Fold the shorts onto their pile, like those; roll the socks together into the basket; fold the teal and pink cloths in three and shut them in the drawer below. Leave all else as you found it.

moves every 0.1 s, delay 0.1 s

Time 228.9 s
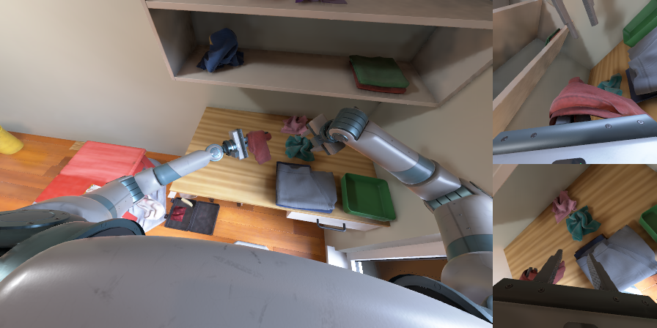C558 R565636362500587550558541429060e634602285 L525648384587510548524577440005e396629304 E510558

L499498499502500502500e495485516
L499498500502501502500e499496505
L499498501503501503500e503504497
L499498502505501505500
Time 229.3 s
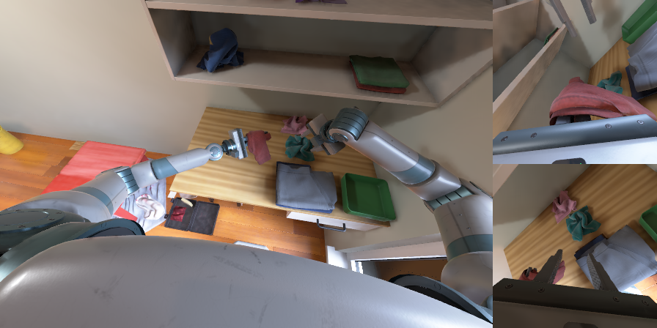C558 R565637362500587550558541429060e634602285 L524648384587510548522578442005e394625308 E510558

L498497503507501507500e504504498
L499497502509501509500e502500501
L498496503512502512500
L498495503516503515500
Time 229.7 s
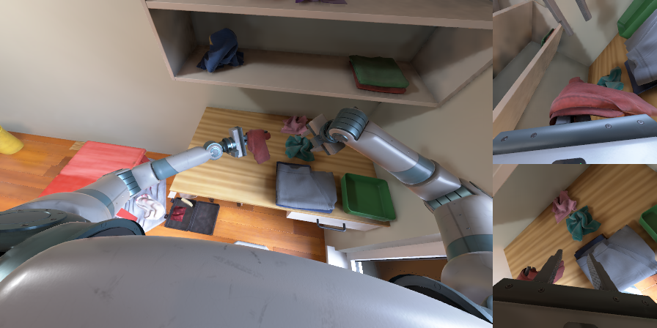C558 R565637362500587550558541429060e634602285 L524648385587513547516583447005e395627306 E510558

L498495502520505518500e497489512
L499497501525506522500e497487514
L499497501529507525500
L499497501533507527500e498485515
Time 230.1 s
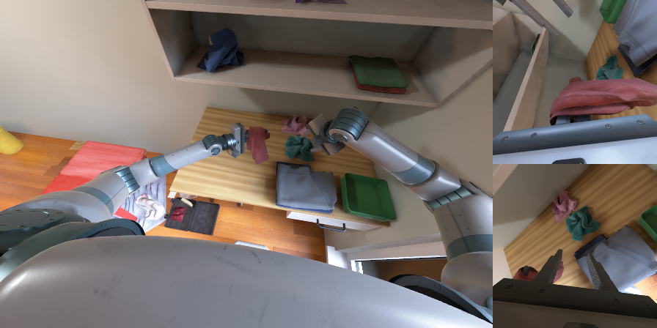C558 R565637362500587550558541429060e634602285 L523647386586521546495594467005e394624308 E510558

L499497500536508528500
L499496500538508528500
L499497500540508528500e500490511
L499496501541508527500
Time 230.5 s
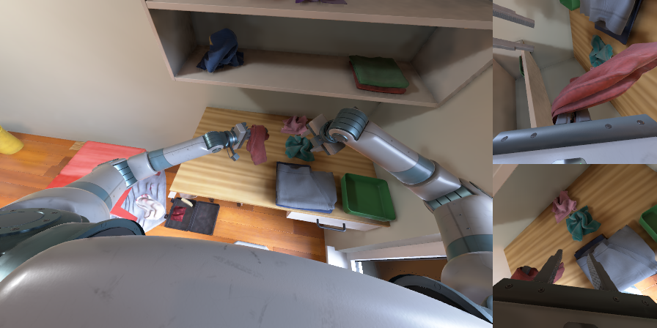C558 R565637362500587550558541429060e634602285 L523646387582529549462592509005e394620312 E510558

L499496501542508527500
L500494501542508525500
L500494500542508523500e502499502
L501493499541509521500e501500501
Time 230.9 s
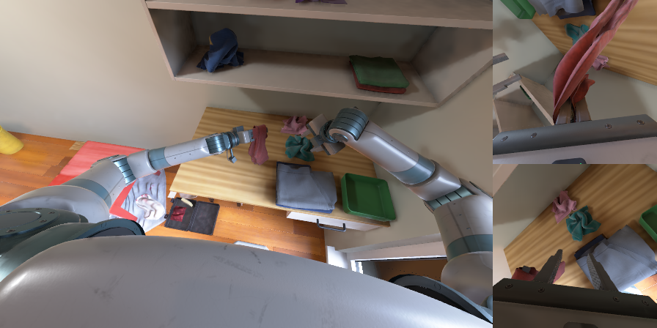C558 R565637362500587550558541429060e634602285 L523645388577529556439559553005e394618314 E510558

L501492498539509519500e500501500
L501493498536508517500e501503498
L502493497533508514500e501504497
L502492496529508512500e501504496
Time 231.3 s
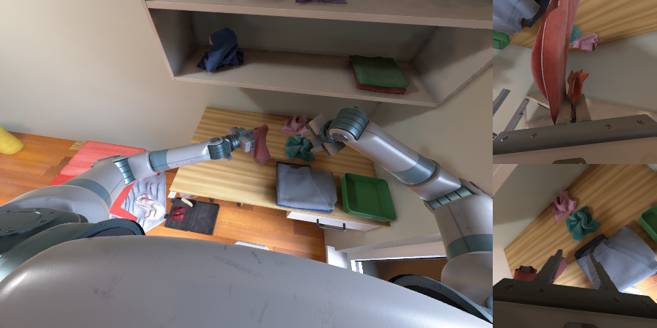C558 R565636362500587550558541429060e634602285 L523642388577520560437512577005e393618314 E510558

L503492495525508509500e501504496
L503492494522508507500e501503497
L504493494518507506500
L504493493515506505500
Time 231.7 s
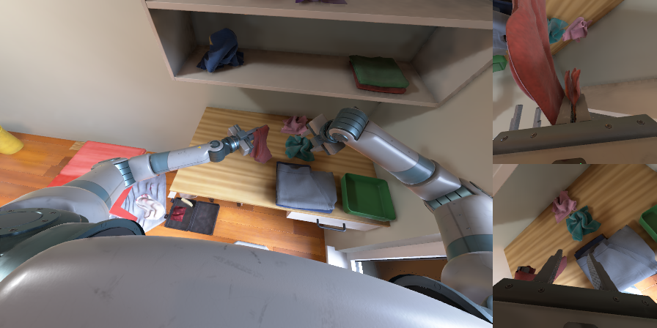C558 R565637362500587550558541429060e634602285 L524640387581511558445479581005e393620313 E510558

L504493493512506503500e502504497
L504494492510506502500e503505497
L504496492508505502500e503505497
L504497492507504502500e503506496
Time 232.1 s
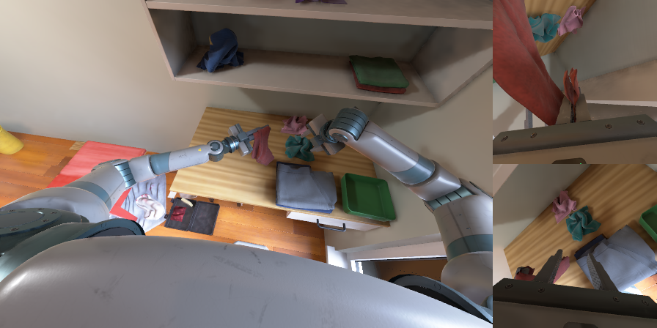C558 R565637362500587550558541429060e634602285 L526638385585506553453463580005e393620312 E510558

L503497493506503501500e504507495
L503498494504503501500e504508494
L502498495503503500500e505510492
L502499495502503500500e505511491
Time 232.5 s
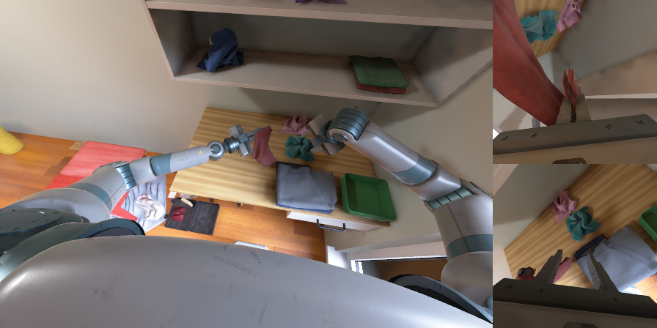C558 R565637362500587550558541429060e634602285 L527638383587503549457456579005e394622310 E510558

L501498496502502500500e505511491
L502498496502501501500e506511491
L502498496e506510492
Le505507494
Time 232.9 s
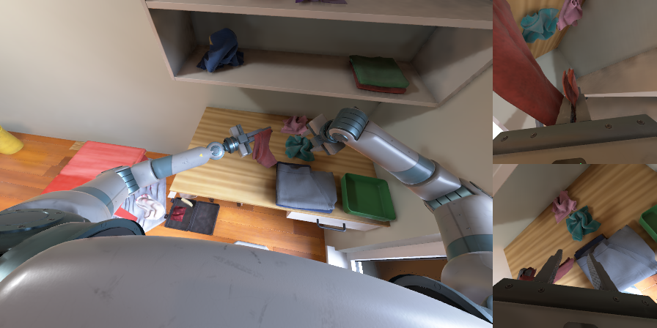C558 R565637362500587550558541429060e634602285 L528638382588503547459454579005e395625307 E510558

L501499497
hold
hold
hold
